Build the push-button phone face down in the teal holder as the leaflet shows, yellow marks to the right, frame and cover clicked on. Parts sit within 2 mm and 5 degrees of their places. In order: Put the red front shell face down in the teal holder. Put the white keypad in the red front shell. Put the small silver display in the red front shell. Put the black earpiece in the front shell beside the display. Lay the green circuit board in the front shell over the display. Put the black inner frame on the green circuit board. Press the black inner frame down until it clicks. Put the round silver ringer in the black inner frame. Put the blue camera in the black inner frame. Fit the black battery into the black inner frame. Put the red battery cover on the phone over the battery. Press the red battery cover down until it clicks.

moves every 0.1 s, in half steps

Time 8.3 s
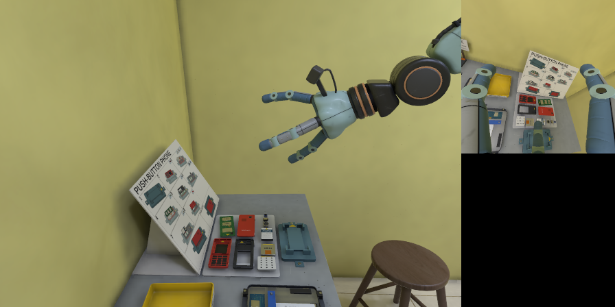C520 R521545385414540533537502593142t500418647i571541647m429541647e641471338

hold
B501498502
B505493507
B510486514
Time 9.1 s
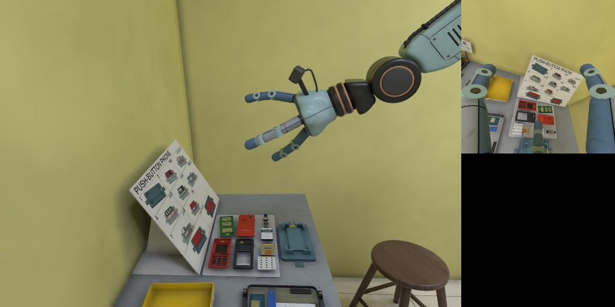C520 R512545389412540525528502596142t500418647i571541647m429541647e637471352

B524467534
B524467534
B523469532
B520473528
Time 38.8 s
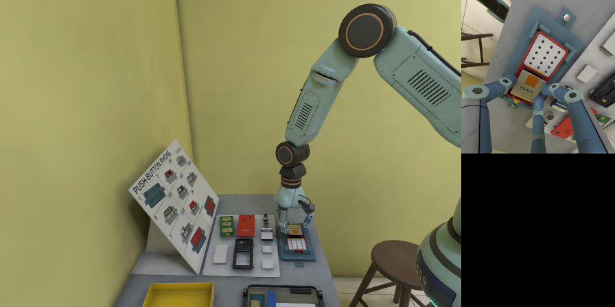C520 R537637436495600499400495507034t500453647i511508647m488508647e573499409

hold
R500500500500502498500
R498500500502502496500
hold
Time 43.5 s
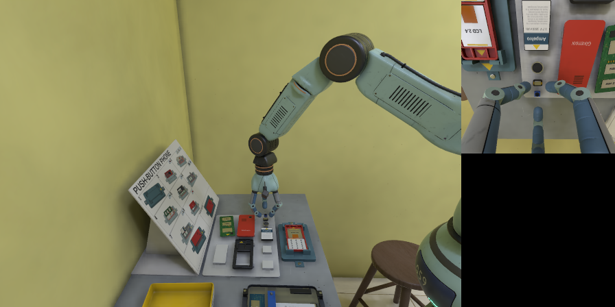C520 R522637461500600501418499557042t500478647i520511647m464521647e567512421

R502516502500504500500
R502520500
R502518500
R500514500
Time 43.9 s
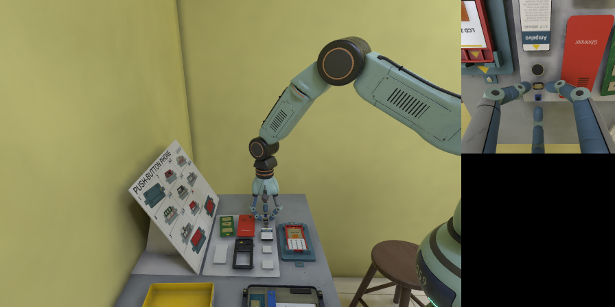C520 R522641462500600500419500558042t500478647i520511647m464521647e566514422

R500508500
hold
R500502500
hold
hold
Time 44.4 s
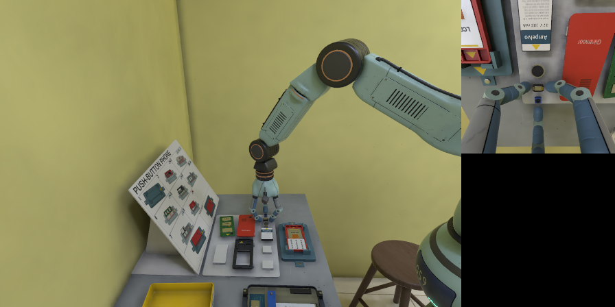C520 R522642462500600501419499558042t500478647i520511647m464521647e566515422

Rt500504500i498499500
hold
Rt500504500
Ri498499500
Ri498499500
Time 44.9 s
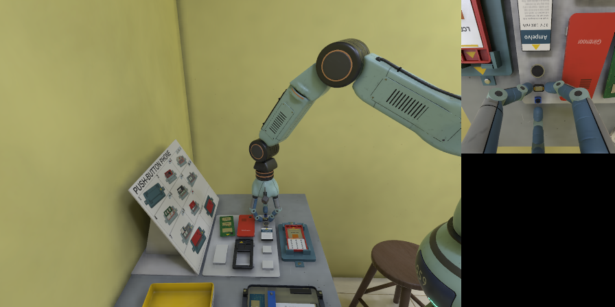C520 R522642462500600501419499558037t500482647i518510647m464521647e566515422

hold
Ri498498500
Rt500501499
Rt500502499
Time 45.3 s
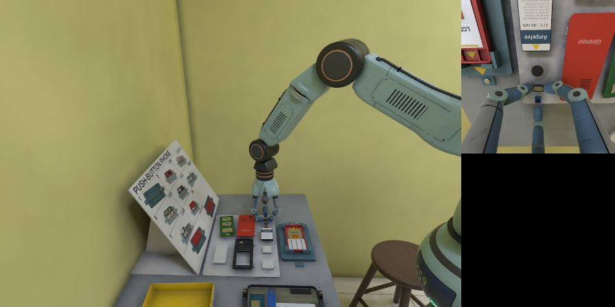C520 R522642462500600501419499558036t500482647i516510647m464521647e566515422

Rt500503499i498498500
Rt500503499
Ri497497499
R500498500
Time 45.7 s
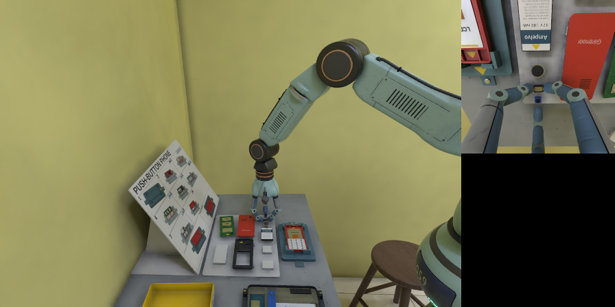C520 R522642462500600501419499558035t500483646i516510648m464521647e566515422

R500490500t500501500i496497498
R502480498
R509470493
R522464483
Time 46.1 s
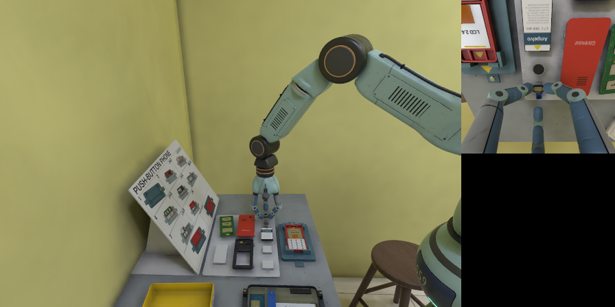C520 R523638461500600501419499558035t500482647i515509647m464521647e568512421

R543466469
R560476457
R567490450
R563500453
